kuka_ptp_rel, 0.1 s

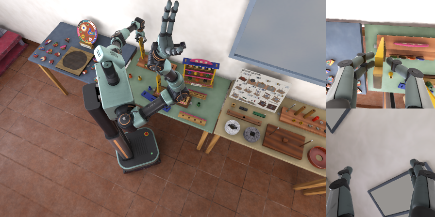R joints 103 -10 102 -35 -41 -76, 321 -257 2088, 22 -31 93, 15 95 28, 126, tips 0 -75 146, 12 74 147, -12 74 147. L joints 12 62 42 58 -79 98, 336 753 1015, -4 3 -100, 76 -65 -6, 25, tips 0 22 145, 12 -22 146, -12 -19 147. Torso joints 922. Base. Camera 154 -727 2553, 10 43 -90, 96 -29 -3

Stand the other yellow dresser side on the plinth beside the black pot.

L: PTP_REL {A1 0.56, A2 -0.24, A3 -0.55, A4 -0.47, A5 0.02, A6 -0.32}
L: GRIP(16.6)
L: SET_thumb({thumb_x 0.0, thumb_y -1.4, thumb_z 0.0})
L: SET_index({index_x 0.0, index_y 2.0, index_z 0.0})
L: SET_middle({middle_x 0.0, middle_y 1.6, middle_z 0.0})
